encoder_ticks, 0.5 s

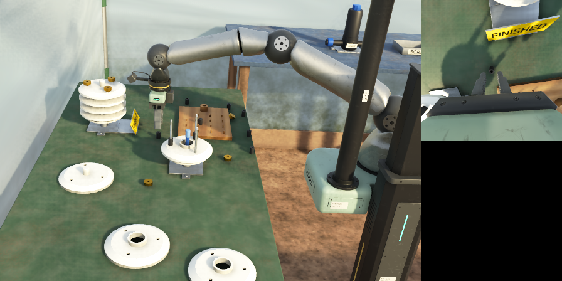R joints -63 63 33 48 -30 75 3, 211 682 56, 0 0 -100, 100 -9 0, 26. Torso joints 495. Base. Camera -1235 608 774, 88 -6 -47, -3 -100 6
1326,2768,2420,2590,1708,2903,2080,26,495,0,0,2048

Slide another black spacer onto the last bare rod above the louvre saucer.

1334,2792,2435,2609,1682,2871,2095,26,495,0,0,2048
